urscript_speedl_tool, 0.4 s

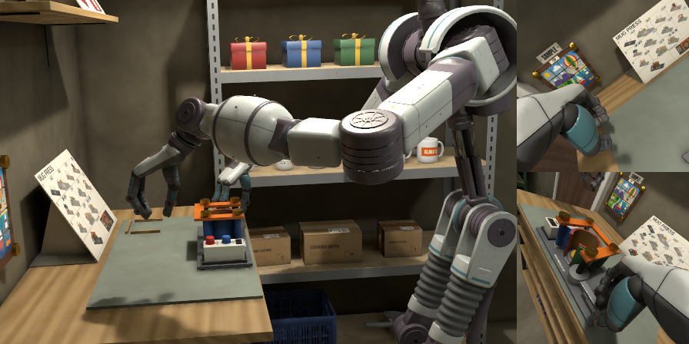R -93 541 1913, 0 100 0, -82 0 -58, 39, tips 22 28 153, 34 87 154, 9 88 155. L -259 404 1444, -1 100 0, 100 1 -2, 28, tips 21 -34 153, 34 -82 155, 10 -82 155. Base. Camera 623, -1 22 98, 100 3 0

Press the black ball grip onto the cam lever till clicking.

speedl(in_tool([-0.001, -0.002, 0.005, 0.00, 0.00, 0.00]), a=5) # right
rq_move(179) # right
set_thumb([-0.002, 0.006, 0.000]) # right
set_index([0.000, -0.005, 0.000]) # right
set_middle([0.002, -0.011, -0.004]) # right
speedl(in_tool([0.000, 0.000, 0.000, 0.00, 0.00, 0.00]), a=5) # left
rq_move(194) # left
set_thumb([0.000, 0.000, 0.000]) # left
set_index([0.000, 0.000, 0.000]) # left
set_middle([0.000, 0.000, 0.000]) # left
set_base([0.000, 0.000, 0.000])
